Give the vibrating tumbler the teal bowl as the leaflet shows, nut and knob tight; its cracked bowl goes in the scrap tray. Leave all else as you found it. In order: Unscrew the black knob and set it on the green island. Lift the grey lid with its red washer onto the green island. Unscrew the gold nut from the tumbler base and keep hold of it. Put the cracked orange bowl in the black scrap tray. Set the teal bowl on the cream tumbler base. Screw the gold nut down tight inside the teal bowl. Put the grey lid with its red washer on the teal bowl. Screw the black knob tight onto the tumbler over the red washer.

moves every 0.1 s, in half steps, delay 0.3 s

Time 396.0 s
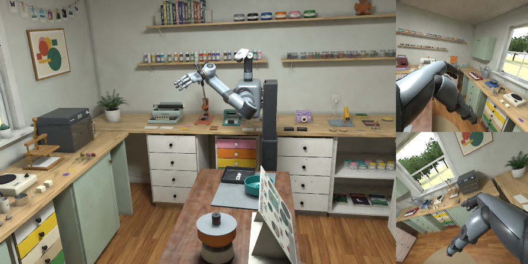C518 R481618898472549418407508536096t517487622i529606623m506607625r482607621e560663961 L466594747421561497521533592096t517513622i529394623m506393625r482393621e565632720

B570499503
B567499505
B564499504
B561499502
B555499502
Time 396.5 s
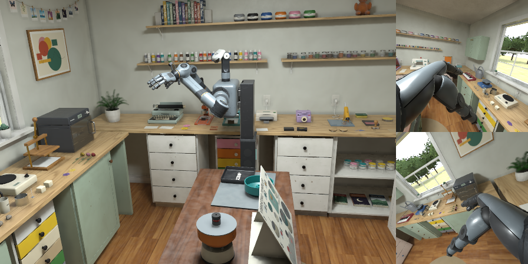C518 R442619910472548417407509537096t517487622i529606623m506607625r482607621e523663969 L426593759421561497522534592096t517513622i529394623m506393625r482393621e525632729

B550499502
B543499502
B537499503
B530500503
B522500503
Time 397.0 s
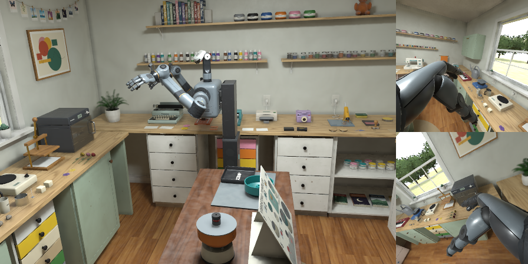C518 R410620915472549417408510537096t517487622i529606623m506607625r482607621e493663976 L394595765422562497523533592096t517513622i529394623m506393625r482393621e495632735

B514500501
hold
B503500501
B505500507
B511500515
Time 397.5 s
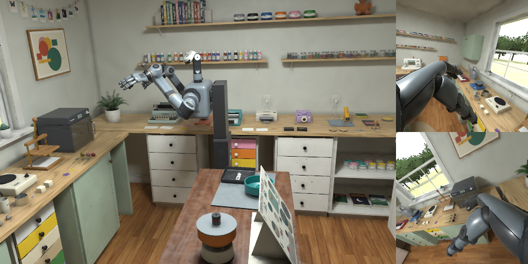C518 R400619919472548417407509536096t517487622i529606623m506607625r482607621e482665979 L385593769421561496522534591096t517513622i529394623m506393625r482393621e480631738

B516500523
L494506497 B521500530
R498502500 B525500538
B529501546
R510498497 B533502553
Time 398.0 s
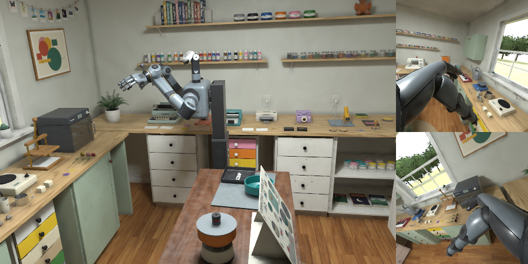C518 R392619913476549416406509532096t517487622i529606623m506607625r482607621e473665979 L384594762421561493518533593096t517513622i529394623m506393625r482393621e481631738

B537502558
L503502496 B542503562
B545503566
R497502494 B548504570
L503504490 B551504575
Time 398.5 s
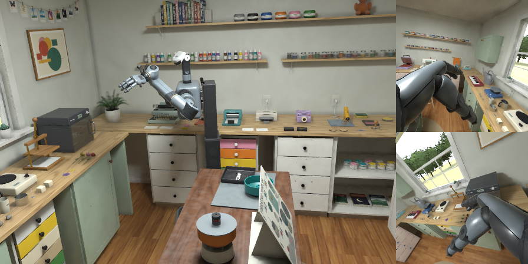C518 R368619894491548413402509515096t517487622i529606623m506607625r482607621e439665973 L387593744424561479501534594096t517513622i529394623m506393625r482393621e485631736

B553505578
B556505579
R504500497 B557505579
B558505580
L494502497 B559506584
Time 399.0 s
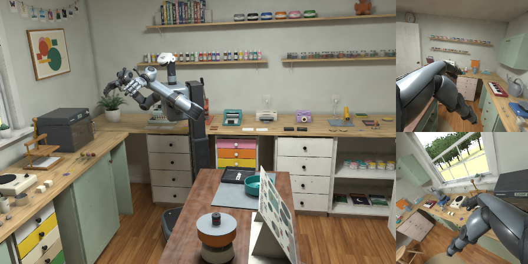C518 R337619855516549414401509487096t517487622i529606623m506607625r482607621e386665951 L397593715433561459475533591096t517513622i529394623m506393625r482393621e493631736

B560506590
B561506586
B560505579
B560505580
B558505580
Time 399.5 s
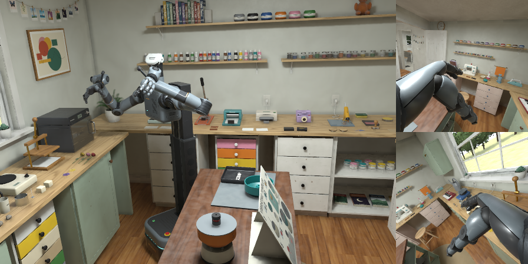C518 R318618806542548423410509457096t517487622i529606623m506607625r482607621e331664906 L418591693449561439448534578096t517513622i529394623m506393625r482393621e502630738

B555505578
B553505574
R498502498 B551505571
B549504567
B546504562
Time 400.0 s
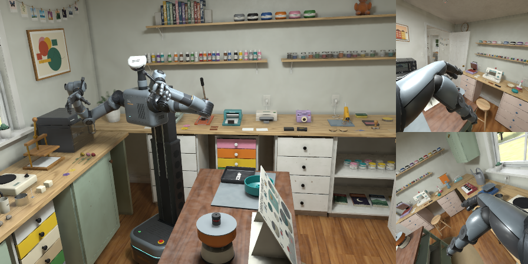C518 R315618747563549440428509431096t517487622i529606623m506607625r482607621e294663848 L445593669469561427426533559096t517513622i529394623m506393625r482393621e510633743

B544503558
B539503553
B535503547
L508502501 B531502541
B527502533
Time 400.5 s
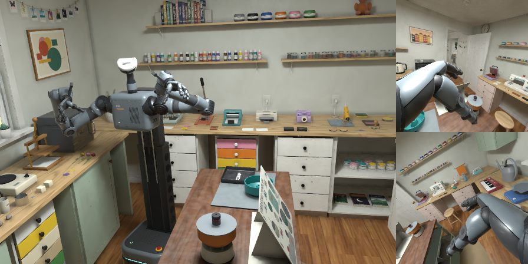C518 R322619702577548457447509416096t517487622i529606623m506607625r482607621e279663794 L468593659489561422414534539096t517513622i529394623m506393625r482393621e515633748

R496502499 L494500497 B522501525
B518501519
B513501513
L506502501 B508501509
B503501504
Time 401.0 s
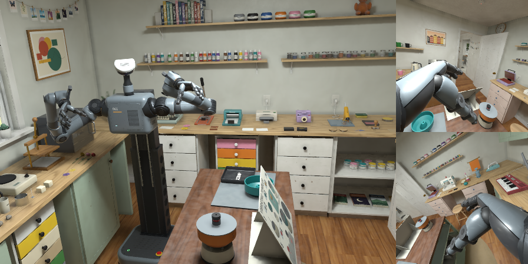C518 R334619677582548469460509409096t517487622i529606623m506607625r482607621e277663759 L484593657501561421409534525096t517513622i529394623m506393625r482393621e517632752

B506501502
B517501502
L501504494 B530501500
B542500493
R497510475 B552500489
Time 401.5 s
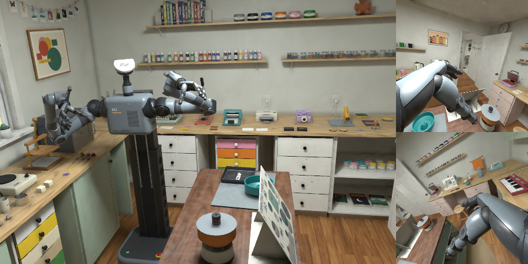C518 R337618673583548471463509408096t517487622i529606623m506607625r482607621e277663751 L487593656503561421409534523096t517513622i529394623m506393625r482393621e517632751

B560499489
B564499489
B564498491
B561498494
B556498496
